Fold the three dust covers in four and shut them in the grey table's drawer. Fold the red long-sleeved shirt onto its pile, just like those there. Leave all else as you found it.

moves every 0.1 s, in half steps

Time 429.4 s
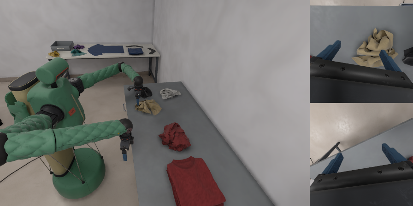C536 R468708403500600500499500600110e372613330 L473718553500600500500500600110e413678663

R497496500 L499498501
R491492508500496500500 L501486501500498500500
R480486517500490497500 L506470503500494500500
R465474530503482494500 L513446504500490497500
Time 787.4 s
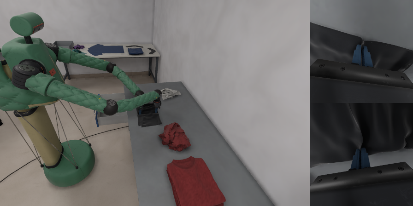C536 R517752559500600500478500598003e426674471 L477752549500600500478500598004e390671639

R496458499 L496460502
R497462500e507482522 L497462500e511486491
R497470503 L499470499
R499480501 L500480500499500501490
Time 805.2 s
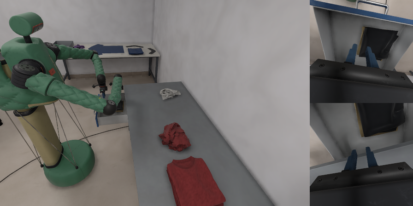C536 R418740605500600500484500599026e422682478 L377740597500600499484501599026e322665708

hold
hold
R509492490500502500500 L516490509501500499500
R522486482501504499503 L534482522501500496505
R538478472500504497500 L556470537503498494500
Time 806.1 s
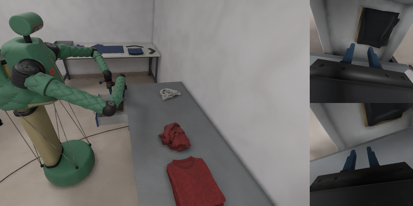C536 R431734596503600501488500599031e425677470 L396732609506600501484500599037e322657711

R556470461501506496505e510478471 L579460552504500490503
R556472461501506496500e510476474 L579462549502500489500
R556472461501506496500 L583464545501500490500
R556470461501506496500 L589470539502500491500e529488491
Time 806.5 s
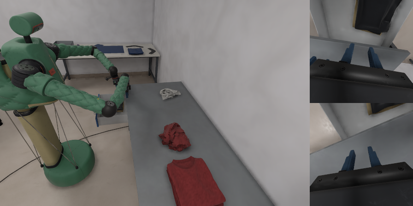C536 R443729589506600501493499600036e426672462 L413725620513599503484500599040e323653712

R553472462501506496504 L591478527502498491503e540494485
R555472463501506496500 L595486520504498490500e548500479
R556472461501506496500 L600488517502498489500e552504474
R557472460503502494500 L603488514502498489500e558504471
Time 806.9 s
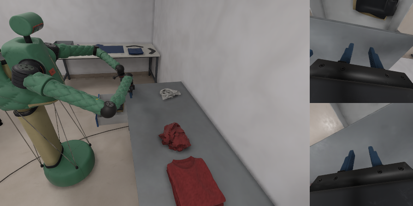C536 R454724581509600502497499600040e427668456 L433722625519598504483499599043e331651709

R554474457501498493500 L601488513502498489503
R554476457501494493500 L598490513502498489500
R554474457500492492500 L600490514502500489500
R556476456500494492500 L600490514502500489500e560506463
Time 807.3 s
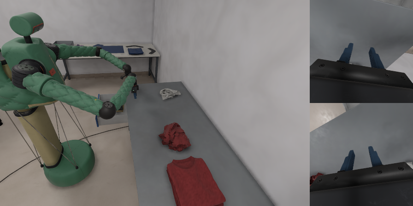C536 R466719573514599503494498600040e428664448 L454720628526596505482500598046e340652703

R553476459501494493503 L601488513504498490503e563504460
R556476459501494493500 L601488513502498489500e563506457
R554478457500494494500 L600488511501498490500e563508454
R554476457500494494500 L600490514501498490500e561508453
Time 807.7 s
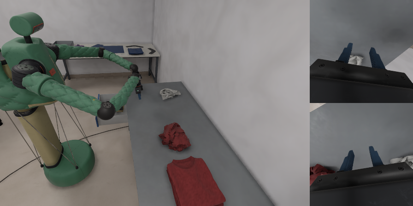C536 R477715565518598503489499599043e428660442 L475719632532594507481500598049e351652696

R554476457501494493500 L600490514502498489503e566510447
R556474459500492492500 L600488514502498489500e566510444
R554478457500494492500 L598488513502498489500e566508441
R553478459501494493500 L598488513504498490500e569506435
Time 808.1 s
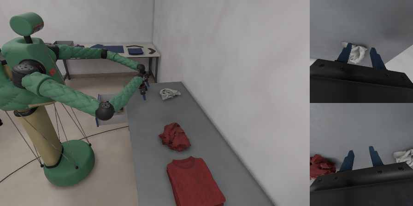C536 R489711557523597504484500599043e428656437 L496717635538592508479500598052e362652688

R554476457501494493500 L601488513504498490503e568508430
R554476457501494493500 L600488511502500489500e568508427
R553476459501494493500 L594490512502500489500e567506425
R543480466500494494500 L579490511502498491500
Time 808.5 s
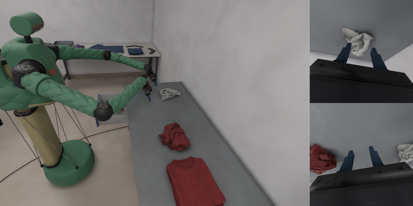C536 R501707548527596506480500598043e427652432 L517716638544589509479500598055e373652677

R530484476500496494500 L556492507501498493500
R515490486500498497500 L529492504
L507494501
L497494500501500499500
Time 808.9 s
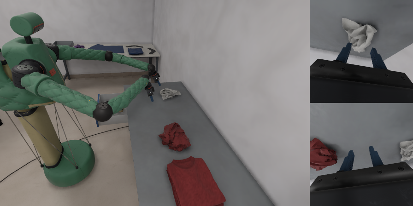C536 R505705545529596506478500598043e427651430 L525715639546588510478500598055e377652672

hold
hold
L499498499
hold
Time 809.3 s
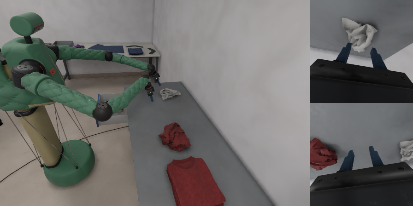C536 R505705545529596506478500598043e427651430 L525715639547588511478500598055e377652671

R497498500
L497496500
hold
R497496500
hold
B501500500
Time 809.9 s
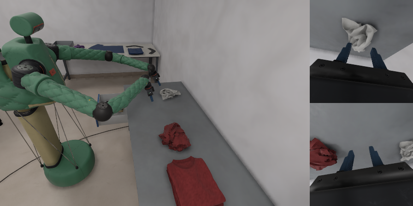C536 R505705545529596506478500598043e427651430 L525715639547588511478500598055e377652671

B504500500
B507500500
B511500500
B515500500
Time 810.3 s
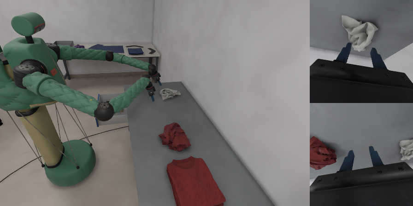C536 R508705546529596506478500598043e430652431 L528715640547588511478500598055e380652672

R500498500 B518500500
B520500499
B522500499
B522500500
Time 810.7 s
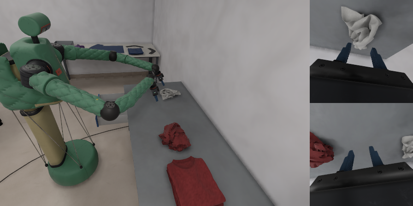C536 R517705547529596506478500598043e437652433 L537715642547588510478500598055e388652673

B522500500
B521500500
B519500500
B516500500
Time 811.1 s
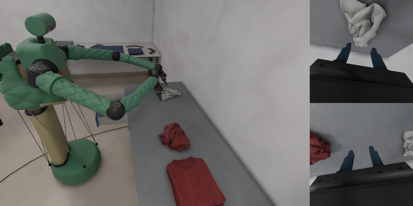C536 R525705549529596506478500598043e445651434 L544715643547588510478500598055e396652676

B512500499
B508500499
hold
hold
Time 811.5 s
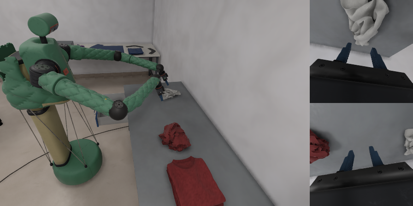C536 R527705549529596506478500598043e449651435 L547715643547588510478500598055e400652677

hold
hold
hold
L497510492499500504500
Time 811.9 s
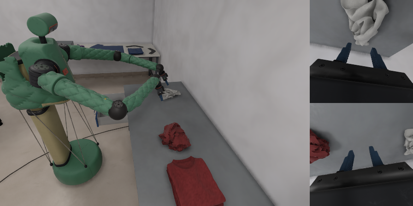C536 R527705549529596506478500598043e449651435 L547715643547588510478500598055e400652676

L493522481498500509500
L491536465496500513500
L491544459497500516496
L489552455497500519500
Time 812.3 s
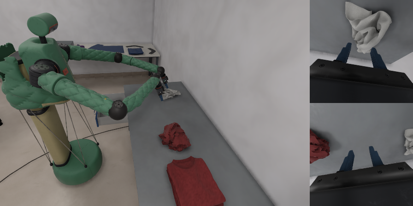C536 R527705549529596506478500598043e449651435 L546724637538592508478500598055e403655671

L488556454497500519494
L488554454497500519500
R497496500 L489552455495500520500e543522415
L489550455495500520500
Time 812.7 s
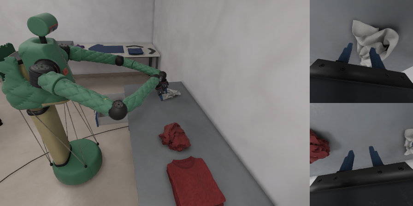C536 R527705549529596506478500598043e449651435 L544735628525597505479500598049e408659661

L489550455497500519497
L488542462497498516500
L491528474498498511500
L495512488
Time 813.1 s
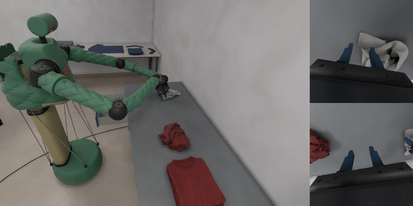C536 R527705549529596506478500598043e449651435 L543744620514599504478500597046e412663651

L496502496
hold
hold
L494514500
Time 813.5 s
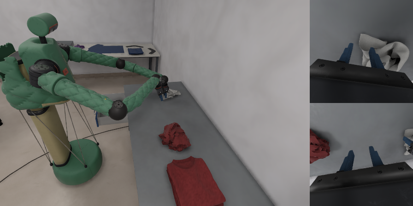C536 R527705549529596506478500598043e449651435 L543744620514599504478500597046e413663650

L491532498
L491542498
L494536500
L496528502
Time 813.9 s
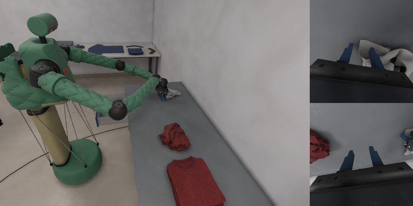C536 R527705549529596506478500598043e449651435 L542753620514599504478500598046e412667647

L496520502
L496510499
hold
L496502502
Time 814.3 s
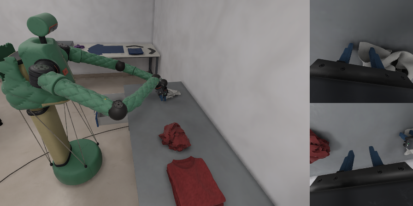C536 R527705549529596506478500598043e449651435 L542755620514599504478499598046e412668646

hold
L496502502499500499494
hold
hold
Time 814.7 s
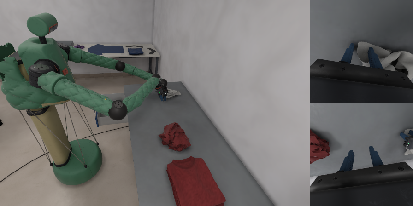C536 R527705549529596506478500598043e449652435 L542755620515599504478500598040e412668646

hold
R497496500 L496502499499500501493
hold
hold
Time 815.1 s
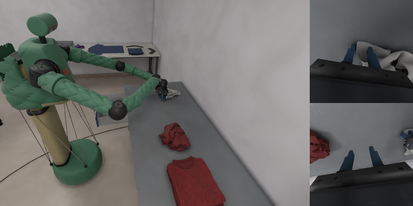C536 R527705549529596506478500598043e449652435 L542755620514599504478500598033e413668646

hold
L497502500499500499493
hold
hold
hold
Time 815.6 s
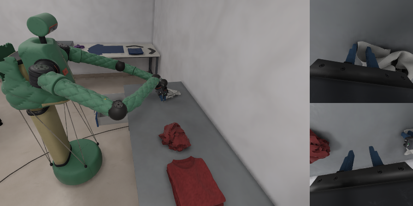C536 R527705549529596506478500598043e449652435 L542755620514599503478500598026e413668646

L494502500500500500493
hold
hold
hold
L497502500499500499494
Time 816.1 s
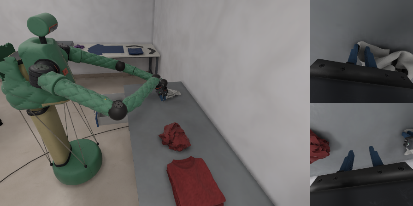C536 R527705549529596506478500598043e449652435 L542755620514599504478499598019e412668646

hold
hold
hold
L496502499500500500495
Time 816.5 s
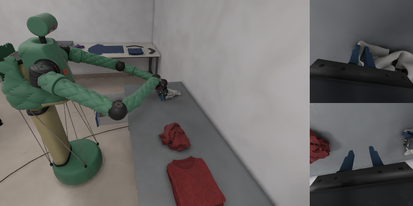C536 R527705549529596506478500598043e449651435 L542754620515599503478500598009e412668646

hold
L496502502500500500497
hold
L496502502
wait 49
L494500500
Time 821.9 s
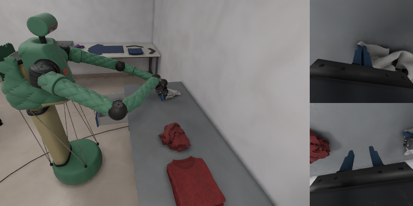C536 R527705549529596506478500598043e449651435 L542754620514599504478500598003e413668646

L493494502e514498469
L492484500
L490470499500500500495
L489462498
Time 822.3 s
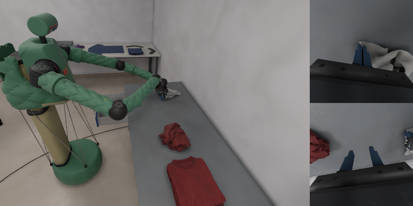C536 R527705549529596506478500598043e449651435 L541751620514599504478499598002e412667648

L489460501
L490466499
L493474499
L494484500
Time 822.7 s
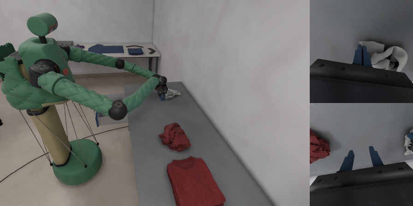C536 R527705549529596506478500598043e449651435 L539746620514599504478499598002e411664652

hold
hold
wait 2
L496494502
hold
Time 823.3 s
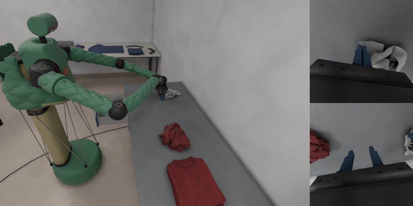C536 R527705549529596506478500598043e449651435 L539745620514599504478499598002e411664653

L496494502
hold
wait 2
R496496496504504501500 L496482502
R495492490509508505500 L496466502
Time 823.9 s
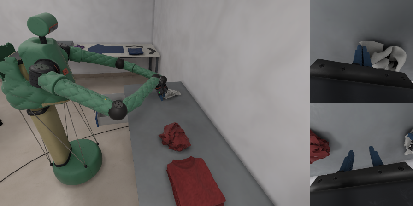C536 R527705549528596507479499598043e448652434 L539745620514599504478499598002e411664653

R493490481515514508500 L497446503e512480487
R493488475519518509500 L497434503e512474489
R494490471520520510500 L497424506e514472491
R496486472520520510500 L496426504e512476489
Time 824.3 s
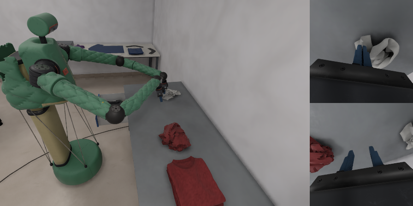C536 R526703544524596515491486599043e445654428 L539733621514599504478499598002e410658658

R493488475520520510500 L499426504e515474486
R493488475520518510500 L497428506e515474486
R494486473520518510500 L497426506e515474486
R494488473520520510500 L496426504e511474488
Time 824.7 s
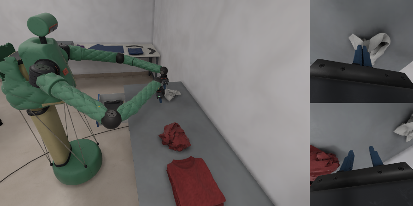C536 R525701538520594526506472596043e441657420 L539718621514599504478499598002e410651661

R493488475520520510500 L494428500e512474487
R494486473520520510500 L493428499e513476485
R493486475520518510500 L491428495499500501500e515474484
R494488476520518510500 L490430493
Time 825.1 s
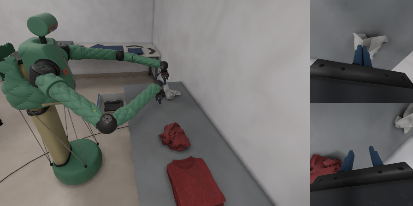C536 R525699533517591537522460589043e437659412 L538704621514599504478500598002e410645664

R495488479519518512500 L488430489499500501500
R493490481519518515500 L485432487499500504500
R492490485519514517500 L484430485
R489494488517510520500 L483430483499500504500
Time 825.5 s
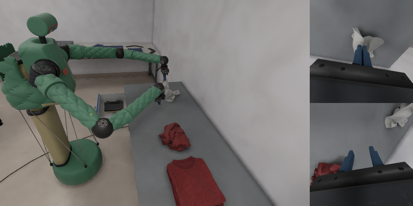C536 R524698529514587548536451579043e433662407 L536690618512599503478500598002e410639665

R489494488517510523500 L482430484e515474481
R490494491517510523500 L483430483499500504500e514470478
R488494492517510523500 L482428484e516470479
R490492493517508523500 L482432481499500504500e517474475
